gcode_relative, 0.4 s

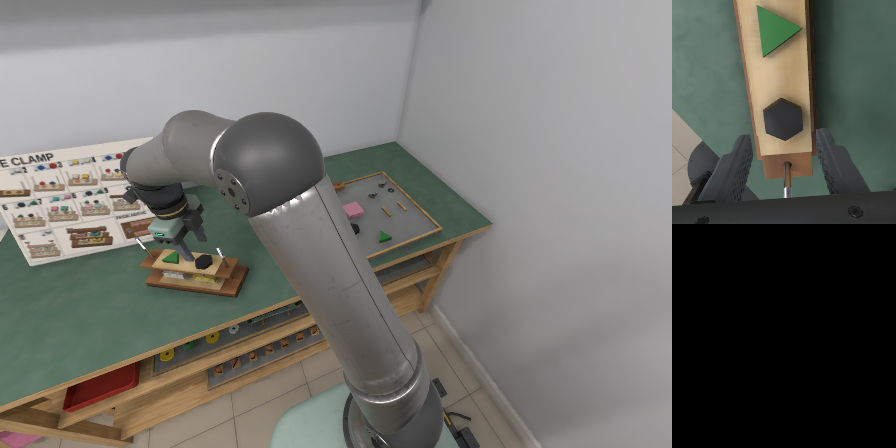R 511 273 903, 0 0 -100, 86 -52 0, 51. Base. Camera 7 118 1393, 64 -28 -72, -39 -92 0

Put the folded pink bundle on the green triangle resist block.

G91 G1 X11.5 Y-64.4 Z42.1 A0.2 B-0.3 C4.7 S50.9
